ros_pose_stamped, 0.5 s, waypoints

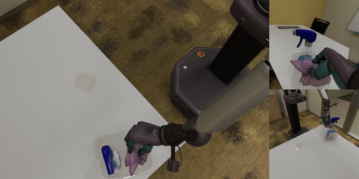R 740 46 157, 44 2 -90, 40 -90 18, 12, tips 16 24 125, 21 49 125, 4 52 127, -12 51 120, -28 49 109. Camera 789 112 922, -23 -27 -93, -76 65 0
pose: {position: {x: 0.7402, y: 0.0462, z: 0.1569}, orientation: {x: 0.949, y: 0.222, z: 0.220, w: 0.041}}
gripper: {position: 0.0116}
thumb: {thumb_x: 0.0164, thumb_y: 0.0239, thumb_z: 0.1248}
index: {index_x: 0.0213, index_y: 0.0493, index_z: 0.1253}
middle: {middle_x: 0.0037, middle_y: 0.0515, middle_z: 0.1273}
ring: {ring_x: -0.0118, ring_y: 0.0505, ring_z: 0.1204}
little: {little_x: -0.0277, little_y: 0.0491, little_z: 0.1094}

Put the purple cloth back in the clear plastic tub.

pose: {position: {x: 0.7427, y: 0.0589, z: 0.1554}, orientation: {x: 0.949, y: 0.231, z: 0.212, w: 0.030}}
gripper: {position: 0.0000}
thumb: {thumb_x: 0.0214, thumb_y: 0.0760, thumb_z: 0.0987}
index: {index_x: 0.0177, index_y: 0.0221, index_z: 0.1099}
middle: {middle_x: 0.0051, middle_y: 0.0337, middle_z: 0.1175}
ring: {ring_x: -0.0113, ring_y: 0.0476, ring_z: 0.1191}
little: {little_x: -0.0272, little_y: 0.0486, little_z: 0.1087}
